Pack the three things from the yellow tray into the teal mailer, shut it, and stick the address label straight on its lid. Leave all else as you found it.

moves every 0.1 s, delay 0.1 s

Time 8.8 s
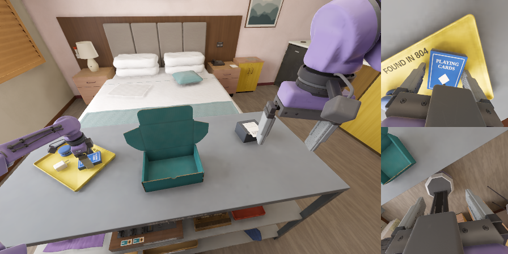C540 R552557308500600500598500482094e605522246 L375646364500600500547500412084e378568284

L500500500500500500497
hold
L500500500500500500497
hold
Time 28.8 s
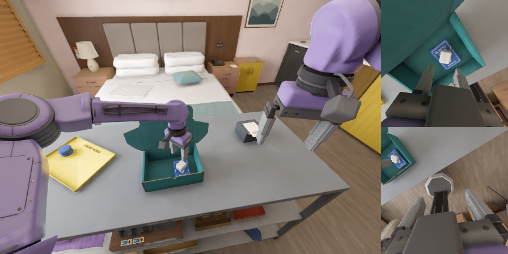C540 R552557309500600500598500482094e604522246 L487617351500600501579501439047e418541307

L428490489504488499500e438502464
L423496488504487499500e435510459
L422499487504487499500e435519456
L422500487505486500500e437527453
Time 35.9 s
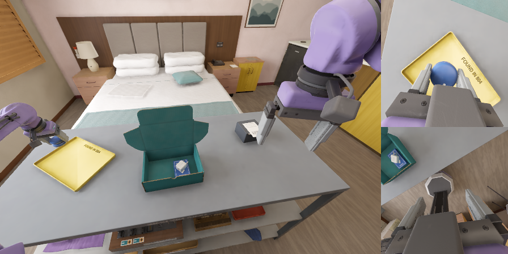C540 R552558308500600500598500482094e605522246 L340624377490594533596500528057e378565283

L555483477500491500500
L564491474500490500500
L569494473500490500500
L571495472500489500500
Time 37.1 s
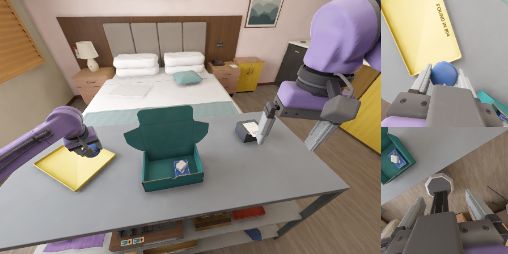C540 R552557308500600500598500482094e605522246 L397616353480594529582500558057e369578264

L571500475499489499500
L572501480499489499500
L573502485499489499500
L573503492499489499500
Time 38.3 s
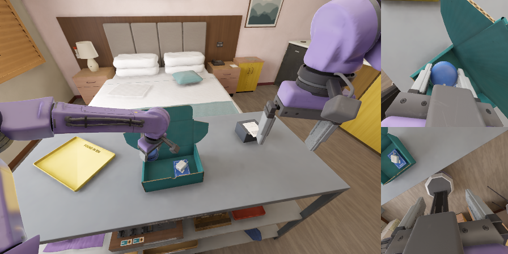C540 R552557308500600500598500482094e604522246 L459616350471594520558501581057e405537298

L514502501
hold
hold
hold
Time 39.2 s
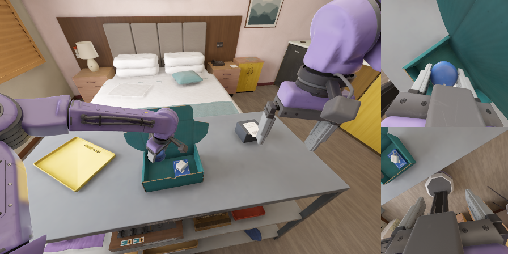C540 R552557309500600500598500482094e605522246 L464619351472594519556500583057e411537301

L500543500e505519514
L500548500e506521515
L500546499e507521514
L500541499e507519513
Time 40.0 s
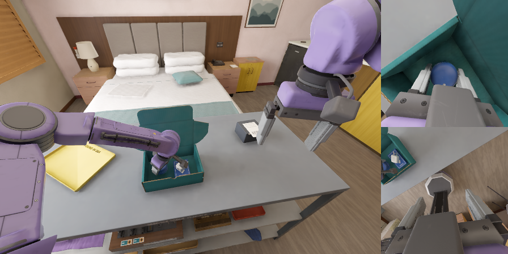C540 R552558308500600500598500482094e605522246 L464642351472594519556500583057e415547308

L500507500
hold
hold
hold
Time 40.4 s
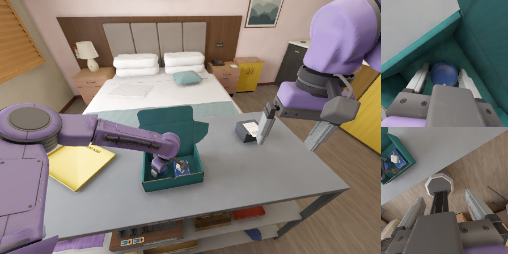C540 R552558308500600500598500482094e605522246 L464644351472594519556500583069e416548309

hold
R500498500 L500498500
R500493500e500494500 L500493500e499495500
R500485500e500486500 L500485500e499487500
R500477500e500477500 L500476500e499478500
R500469499e499471499 L500468499e499470499
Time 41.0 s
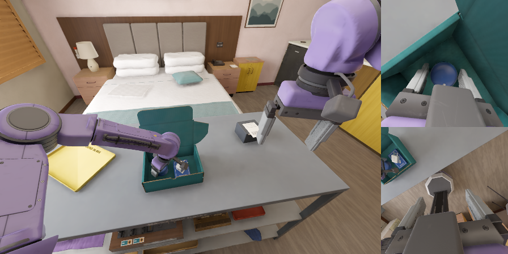C540 R552557309500600500598500482094e605522246 L464644351472594519556500583069e415548309

R500465499e498468499 L500465499e499467498
R500465499e498468499 L500466499e500467499
R500466500e498469500 L500467500e500468499
R500470500e500470500 L500470500e500470500
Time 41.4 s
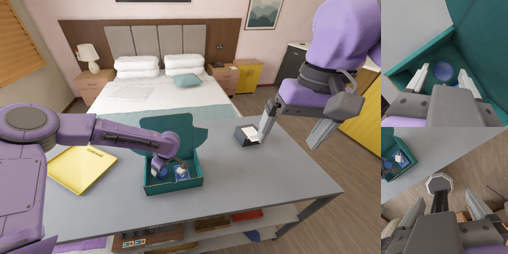C540 R552556308500600500598500482094e604521246 L464643351472594519556500583069e415547309

R500470501e500470500 L500470500e500470500
R500470500e500470500 L500470500e500470500
R500470500e500470500 L500470500e500470500
R500471500e500470500 L500471500e500470500
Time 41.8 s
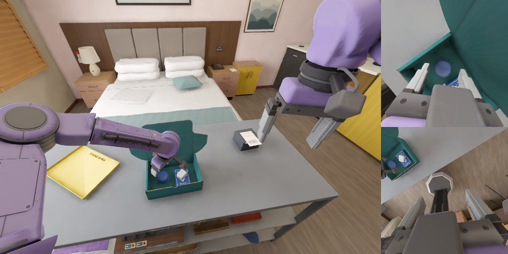C540 R552556308500600500598500482094e604521246 L464642351472594519556500583069e415547309

R500471500e501471500 L500471500e500471501
R500475500e502472501 L500475500e501473502
R500481500e503477501 L500481500e501478502
hold
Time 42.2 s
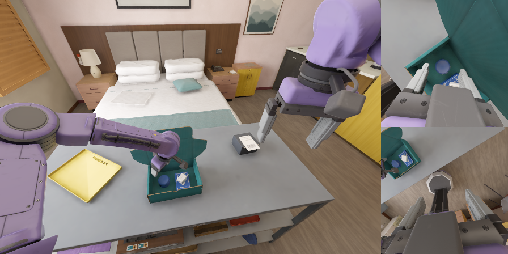C540 R552556309500600500598500482094e604521246 L464643351472594519556500583069e415547309

hold
hold
hold
L502499500500503500500
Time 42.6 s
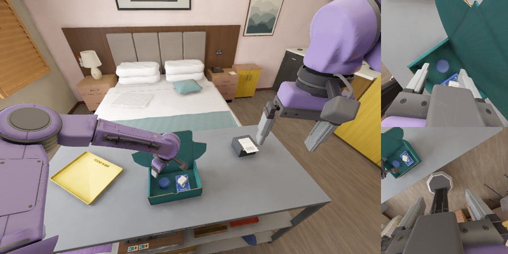C540 R552558309500600500598500482094e605522246 L464644351472594519556500583069e415548309

L505499500500506500500
L511500500499511500500
L516501499499516500500
L520502499498521499500
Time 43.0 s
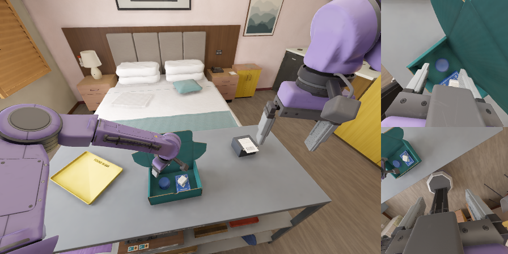C540 R552557309500600500598500482094e605522246 L466644351473594521561500579069e416548310

L523502499498524499500e500508503
L523502499498525499500e499510504
L524502499498526499500
L524502500498526499500
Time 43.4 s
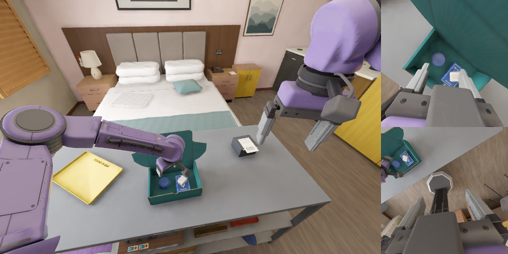C540 R552557309500600500598500482094e605522246 L473645351479595524579501562069e416550311

L525502500498526499500
L525502499499526499500
L525502499499526499500e500509503
L525502498498525498500e500510503
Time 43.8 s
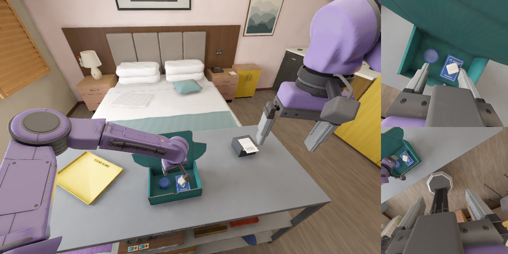C540 R552558309500600500598500482094e605522246 L480646350487595527592502538069e417553312

L524502498498525499500e501512504
L524502498498525499500
L524502498498526499500
L524502498498525499500
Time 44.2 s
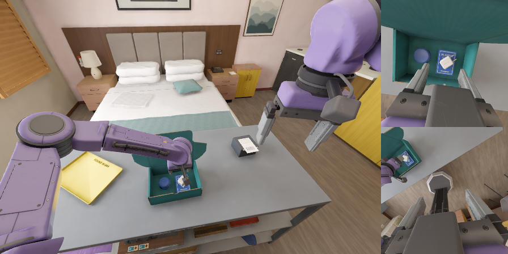C540 R552557309500600500598500482094e605522246 L487646350495596528599501512069e418556313

L523501498498524499500
L518501498499519499500
L513501499499514499500
L508500500500508499500
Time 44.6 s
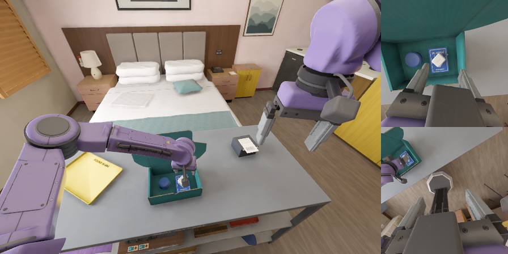C540 R552558309500600500598500482094e605522246 L494647349502597526599501488069e419558314

hold
hold
hold
hold
B500500504
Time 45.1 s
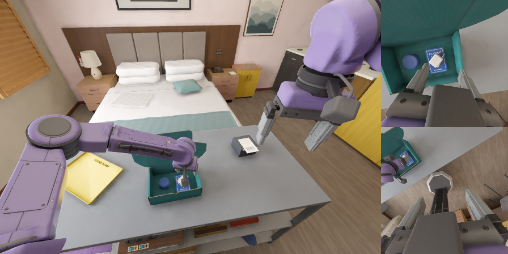C540 R552558309500600500598500482094e605522246 L495647349504596526599500483069e420559314

B499500517
B497500535
R498500500 L498500500 B496500552
R496499500 L496500499 B495500562
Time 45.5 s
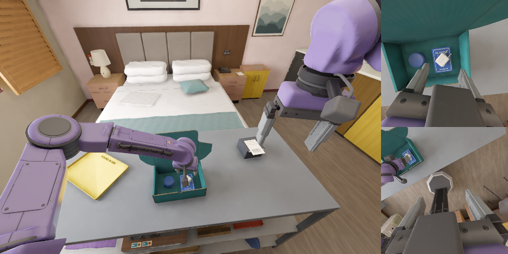C540 R552558309500600500598500482094e604522244 L495647349504597526599500483069e421559316

R496499500 B495500568
B495500567
B496500561
B497500549
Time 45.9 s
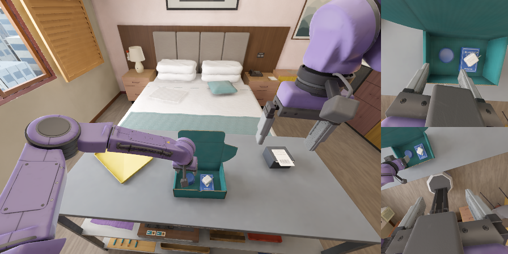C540 R552557309500600500598500482094e606522244 L495647349505596526599500483069e422559316

B499500533
L502500500 B500500515
R503501499 L503500500
hold
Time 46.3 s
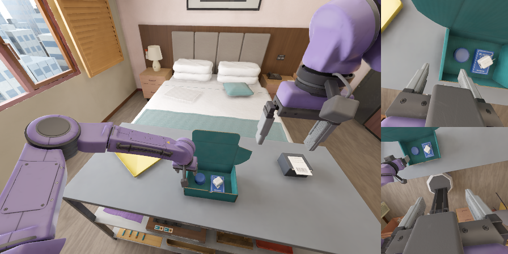C540 R552557309500600500598500482094e605522246 L495647349505596526599500483069e420559314

R502500499
hold
L499500500
hold
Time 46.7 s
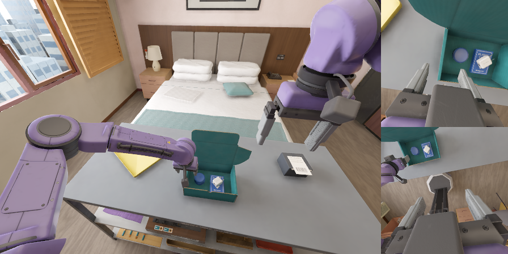C540 R552558309500600500598500482094e605522246 L495647349504596526599500483069e420559314

hold
hold
hold
hold
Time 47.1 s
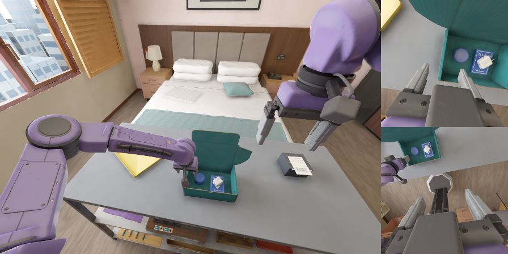C540 R552558309500600500598500482094e605522246 L495647349504596526599500483069e420559314

hold
hold
R501500503501502500500
R505500512504505500500
R510500526509511500500
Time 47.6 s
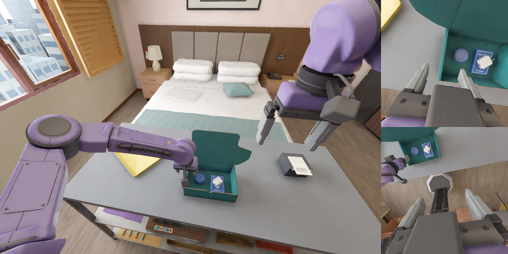C540 R552558309500600500598500482094e605522246 L495647349504596526599500483069e420559314

R517500542514518500500e501502503
R525498558520525501500e501502504
R534495572526531503500e501502504
R543491584531537505500e501504505
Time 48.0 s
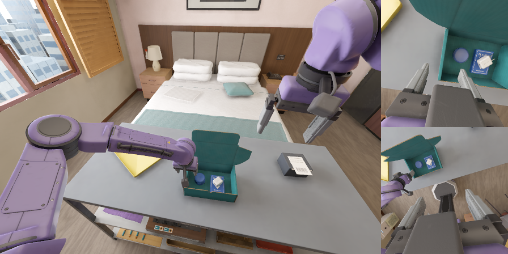C540 R556558319501599511594503467094e605523247 L495647349504596526599500483069e420559314

R552485592536541507500e502505506
R561478596540543510500e502506507
R568471596543543512500e503506508
R573465592545541515500e503506508
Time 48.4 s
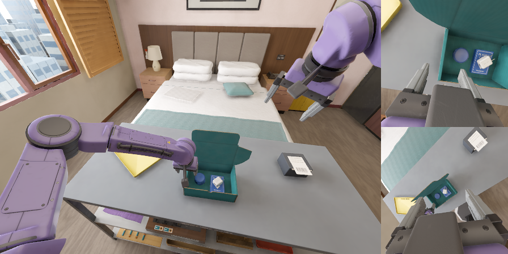C540 R570554345506590542574524437094e605524249 L495647349504596526599500483069e420559314

R575459584546537517500e503507507
R574455574546532518500e503507506
R570454562545527518500e504507506
R563454551542521518500e504506505
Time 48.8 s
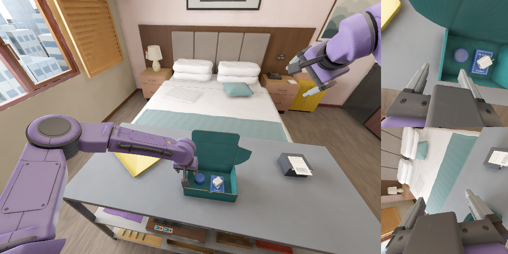C540 R592543371518565574539564434094e605526252 L495647349504596526599500483069e420559314

R555458540538515516500e503506505
R545463530533509514500e503505504
R536469522527505511500e502504503
R526475515521503509500e502503502
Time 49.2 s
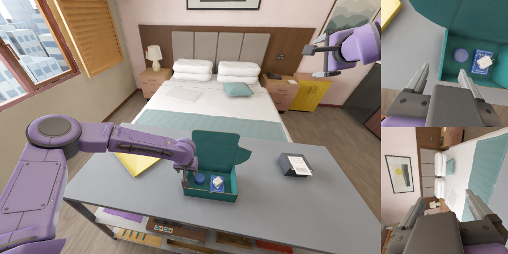C540 R609531385525536590515591460094e606527254 L495647349504596526599500483069e420559314

R518482510514501506500e501502502
R510489505509501504500
hold
R501498501502500501500
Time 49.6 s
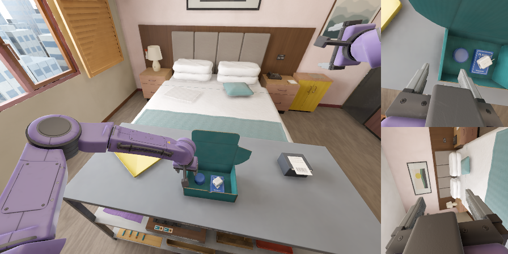C540 R616524389525521595506597477094e606528255 L495647349504596526599500483069e420559314

R500499500
hold
hold
hold
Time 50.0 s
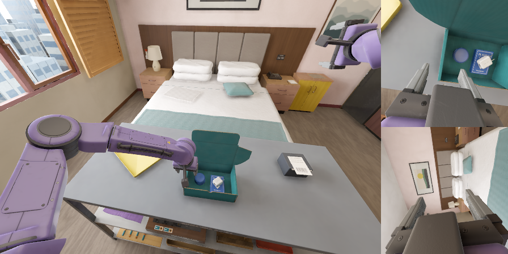C540 R617524390525519595505598479094e607528255 L495647349504596526599500483069e420559314

hold
R499499502501499501500
R498499504504498502500
R496498508507497504500
R493498511509495507500e500504505
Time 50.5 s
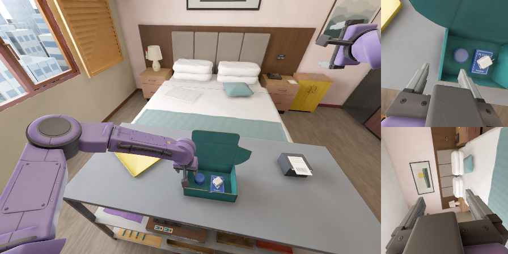C540 R617524390524518596505598481094e607529255 L495647349504596526599500483069e420559314

R489499514511492509500e500504506
R484500516513488512500e500505507
R479503517514485515500e501508509
R474507516513481518500e502510510
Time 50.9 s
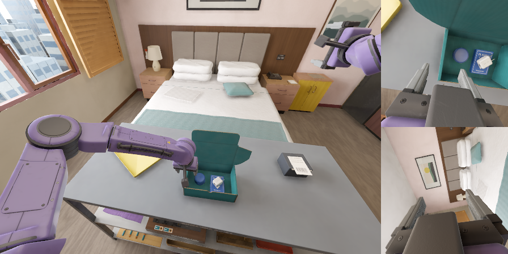C540 R613523395514508599496600492094e607530257 L495647349504596526599500483069e420559314

R468512514511477520500e502512511
R462520510507472522500e503513511
R457527505503469523500e503514512
R453536499497466524500e503514512
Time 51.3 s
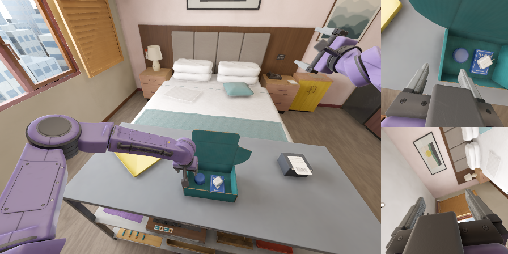C540 R604527399490497599476597500094e607533260 L495647349504596526599500483069e420558314

R450547491490463524500e503515512
R449556483483462523500e503516513
R451565475476461521500e502516512
R455572467469463519500e502516512
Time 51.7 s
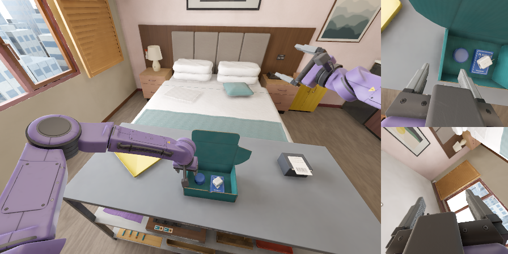C540 R589540397455499589456587479094e608537263 L495647349504596526599500483069e420558314

R461576460464465516500e502516512
R468577453460468513500e502516511
R476577449457471509500e501516511
R483575447456474505500e501517510
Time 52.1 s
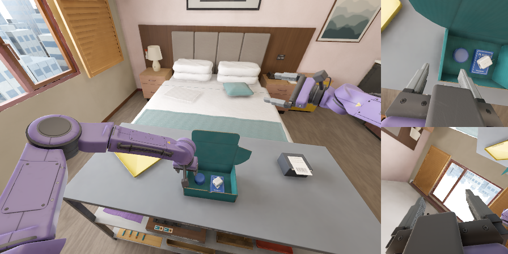C540 R577563385425516565458564436094e609542267 L495647349504596526599500483069e420559314

R490569447457478502500
R496562449460482499500
R501554453464485497500
R504545458469488496500e500510505
